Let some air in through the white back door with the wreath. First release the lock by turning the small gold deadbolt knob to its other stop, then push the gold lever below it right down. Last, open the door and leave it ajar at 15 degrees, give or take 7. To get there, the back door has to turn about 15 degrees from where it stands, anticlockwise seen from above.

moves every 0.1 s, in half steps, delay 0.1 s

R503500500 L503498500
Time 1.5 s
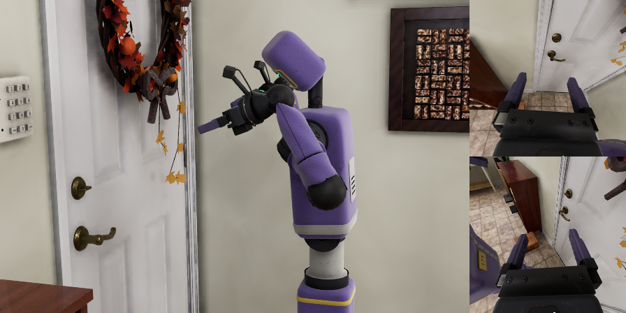C510 R505551752431527433428488569068e556588798 L484550642414535537537493593068e549581608

R503506500e508502503 L503506500e523492500
R502520501e517512508 L502520501e556488505
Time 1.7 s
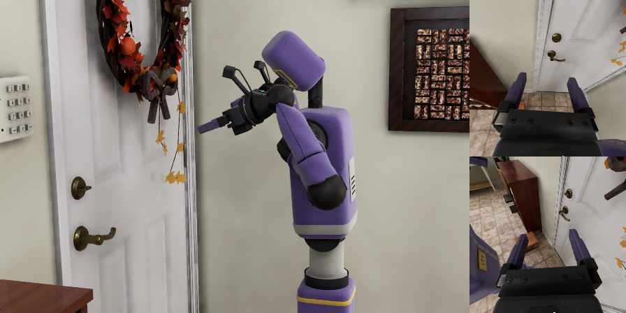C510 R505551752431527433428488569068e556588798 L484550642414535537537493593068e549581608

R503534502e521524509 L503534502e566490510
R503540502e518530509 L504540501e559496515
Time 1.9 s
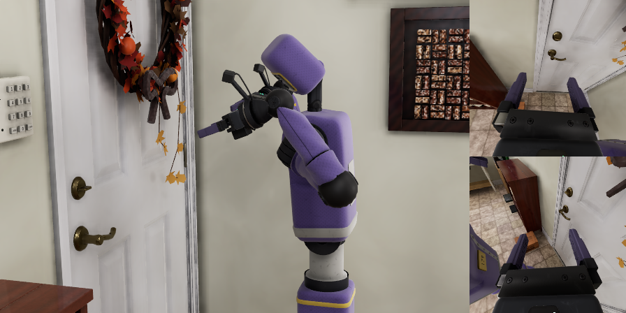C510 R504554752431527433428488569068e558590798 L484553642414535536536493593068e555580609

R503536500e515528507 L503534500e546498515
R503522500e514516505 L503522500e536492515
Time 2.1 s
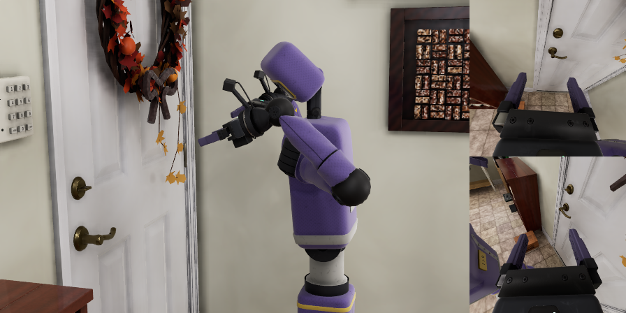C510 R505560752431527433428488569068e561595800 L484559642414535536536493593068e564579611

Re510502503 Le526484512
L504500498
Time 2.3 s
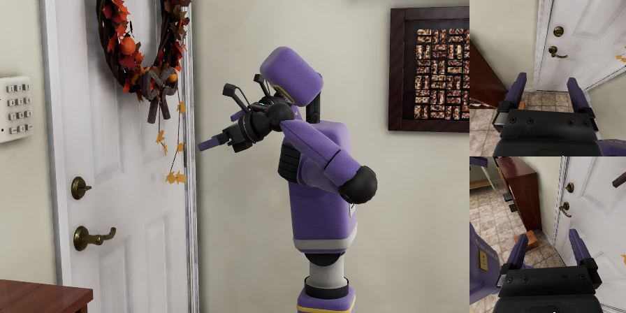C510 R505561752431527433428488569068e562595800 L484560642414535536536493593068e566579612

hold
hold
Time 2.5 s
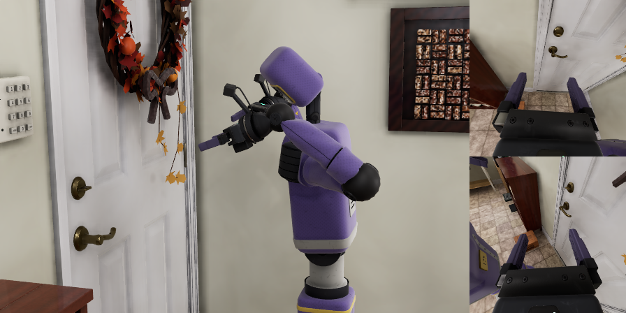C510 R505561752431527433428488569068e562595800 L484560642414535536536493593068e567577613

hold
L489514524506510489500e475496486
L476528547513520480500
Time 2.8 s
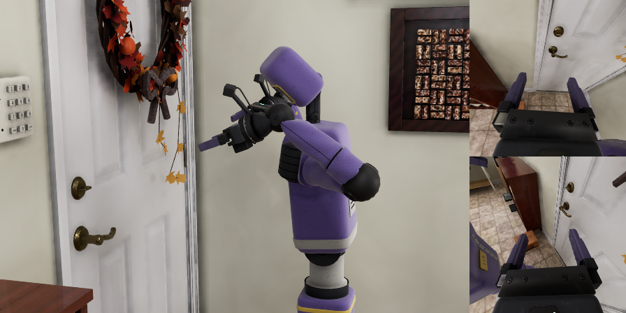C510 R505561752431527433428488569068e562595800 L484560642414535536536493593068e567577613

L470534553517524475500
L470534553518522473500
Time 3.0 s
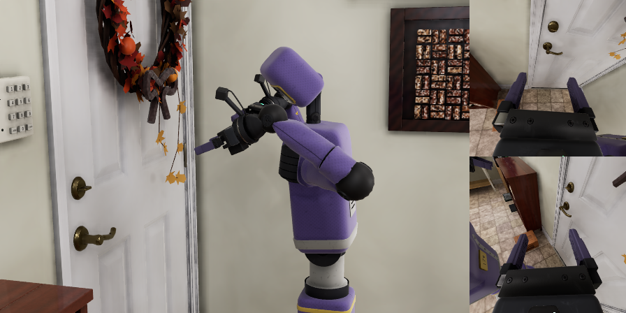C510 R505561752431527433428488569068e562595800 L481563647420539544542486589068e562576610

L469534554519520475500
L464536553521520476500
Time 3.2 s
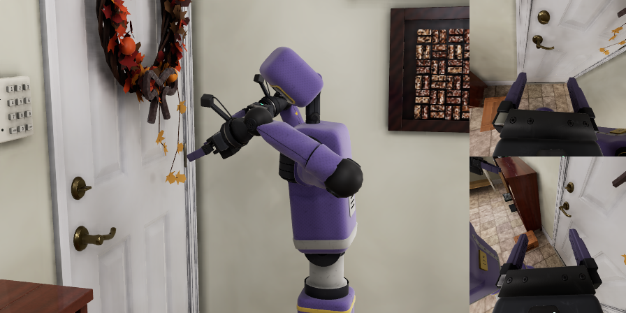C510 R504561752431527433428488569068e562595800 L477567653428544554548475584068e556573608

L460538552522516474500
L457538550524514475500
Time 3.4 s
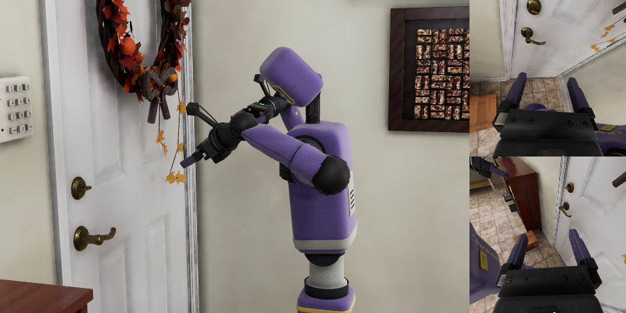C510 R505561752431527433428488569068e562595800 L473571659437546563552464578068e548572607

L452538549527510475500
L449538547527506475500
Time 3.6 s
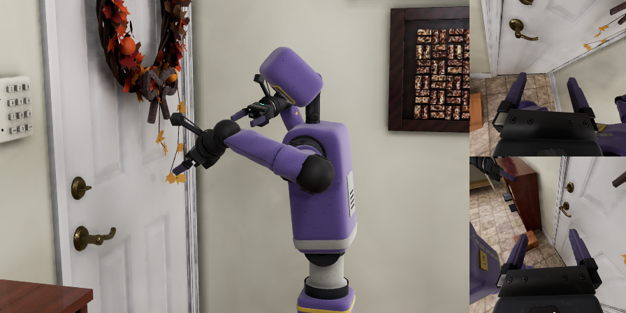C510 R505561752431527433428488569068e562595800 L467575665445545570552452571068e540571606

L446538544528502476500
L441538541531498479500
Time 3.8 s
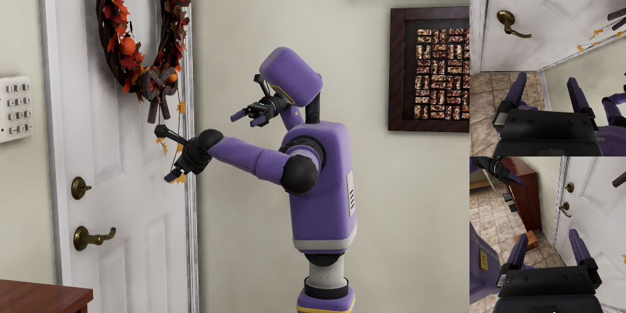C510 R505561752431527433428488569068e562595800 L461580670452543576548440564068e532572606

L439536537532492482500
L439532534531486483500
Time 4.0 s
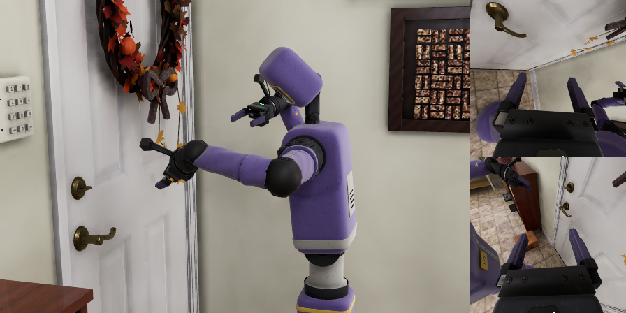C510 R505561752431527433428488569068e562595800 L454584675455537581542429556068e524573608

L443528529529482485500
L443526525530480487500
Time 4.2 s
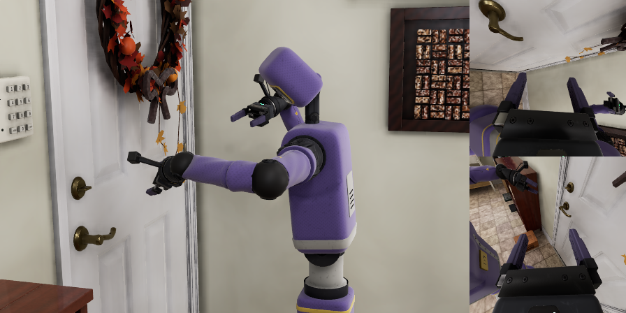C510 R505561752431527433428488569068e562595800 L446589680453529584533418547068e515575611

L447522520529476489500
L449520517527474491494
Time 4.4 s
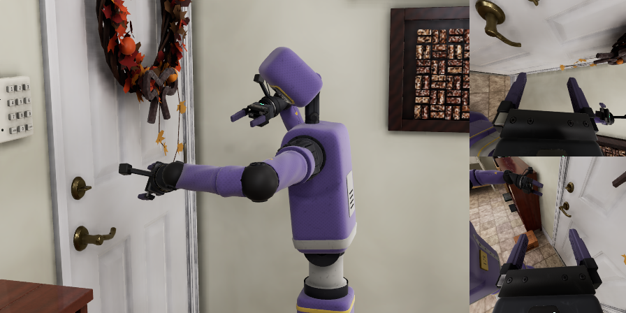C510 R505561752431527433428488569068e562595800 L441591682450524583527413541068e512576612

L453516515526472492500
L455514513523470493489
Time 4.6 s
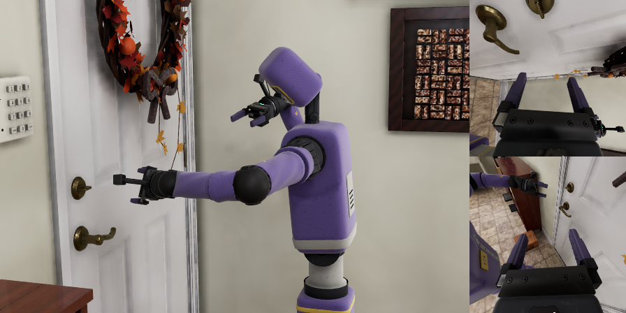C510 R505561752431527433428488569068e562595800 L435593684443517580520408534068e508579614

L457510513522468494500
L461508511522468494494
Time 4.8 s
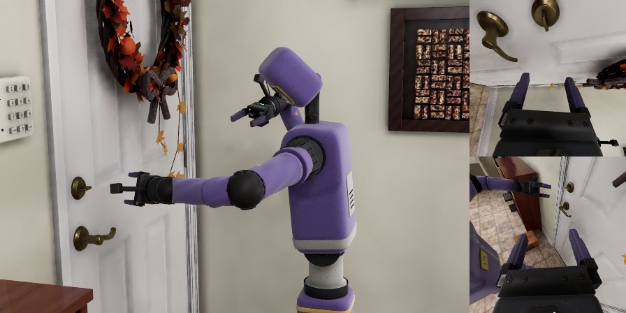C510 R505561752431527433428488569068e563595800 L430595686435512575514405527057e505582617

L466506509521466496500
L468504508519466495495
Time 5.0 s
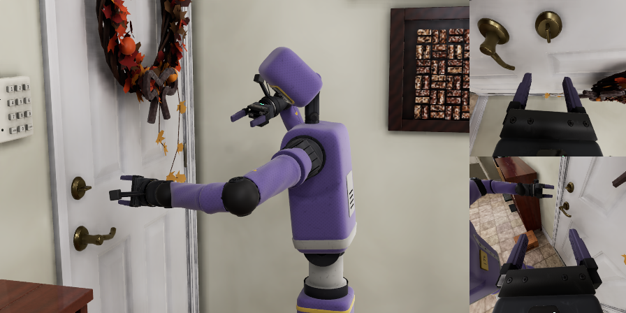C510 R505561752431527433428488569068e563595800 L425596687427508568509403521051e503586619

L470502510518466496500
L473500509517466498494
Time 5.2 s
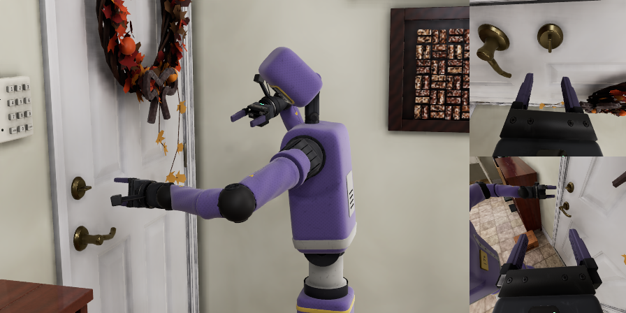C510 R505561752431527433428488569068e563595800 L421596688419505559505401514046e501590622

L480500507514470498500
L484498508511474499500
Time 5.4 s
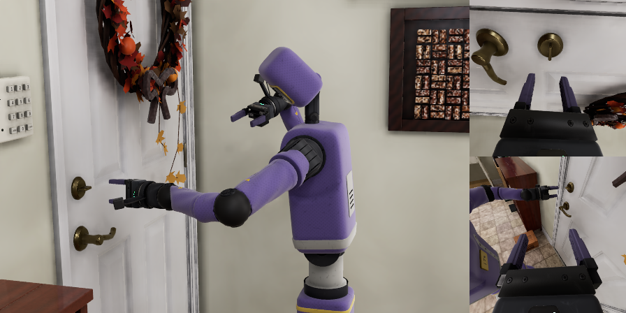C510 R505561752431527433428488569068e563595800 L418597690412502548502400508040e498594626

L486496505510476500500
L489496504508480499500
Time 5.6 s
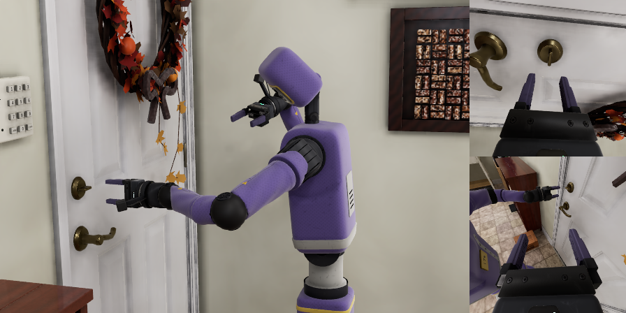C510 R505561752431527433428488569068e563595800 L415597691407500537501400503040e496598631

L496498502506488499500
hold
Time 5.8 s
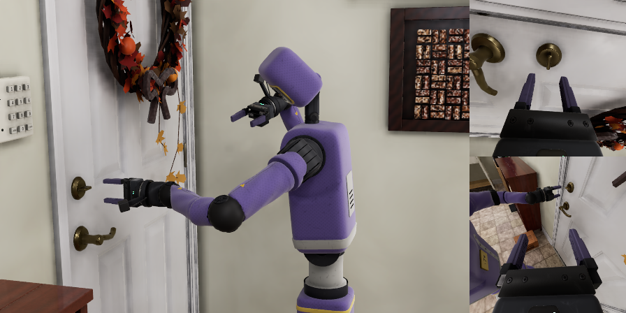C510 R505561752431527433428488569068e563595800 L414597691405500532500400501040e495599632

hold
hold
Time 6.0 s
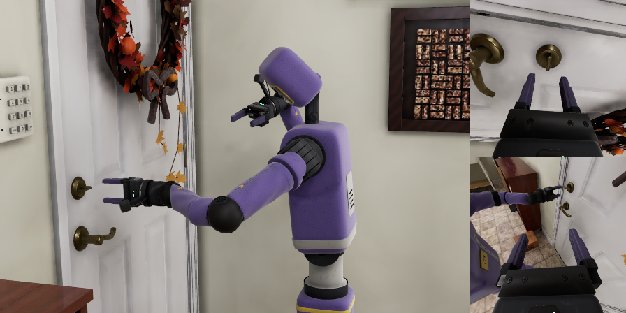C510 R505561752431527433428488569068e563595800 L414597691405500530500400500040e495599633

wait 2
L504498498
hold
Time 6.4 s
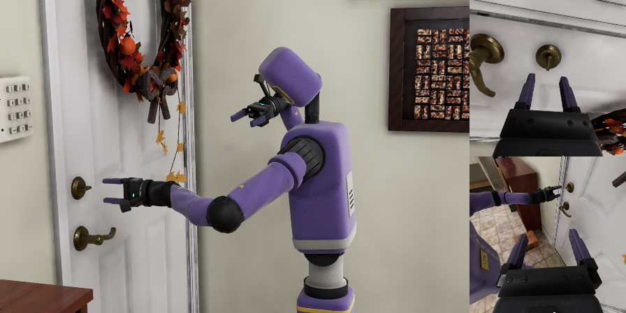C510 R505561752431527433428488569068e563595800 L414597691405500530500400500040e495599633

hold
hold
L484496505500500500494
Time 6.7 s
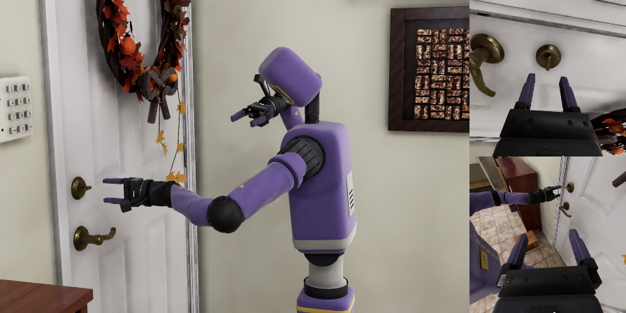C510 R505561752431527433428488569068e563595800 L414597691405500530500400500040e495599633

L463496512500500500488
L455496516
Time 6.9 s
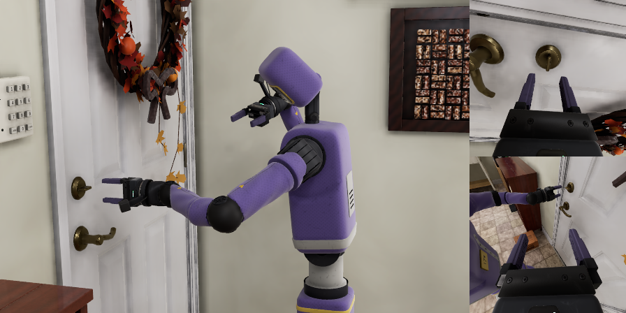C510 R505561752431527433428488569068e563595800 L412596691405500530500400500036e494599634

L458498516
L465498513
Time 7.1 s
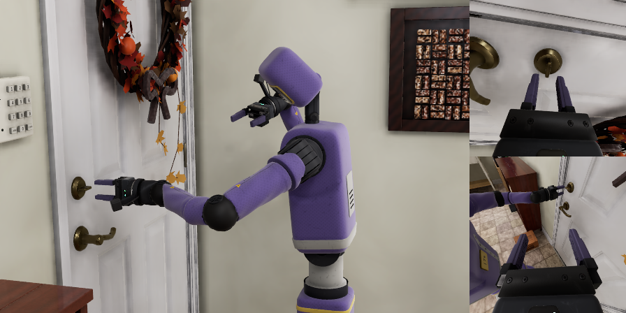C510 R505561752431527433428488569068e563595800 L407596693405500530500400500028e491599638

L473496509
L484496505
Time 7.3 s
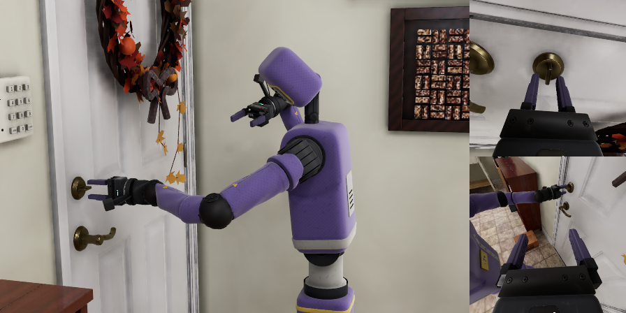C510 R504561752431527433428488569068e563595800 L402596695405500530500400500028e489599642

L492498504500500500472
L497498500497500500500
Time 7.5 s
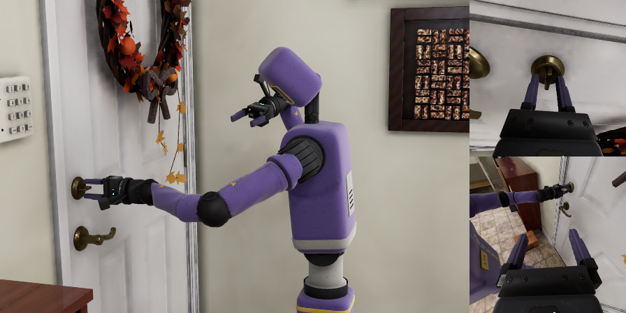C510 R505561752431527433428488569068e563595800 L400596696405500530500400500028e488599644

L501498498494500501500
hold
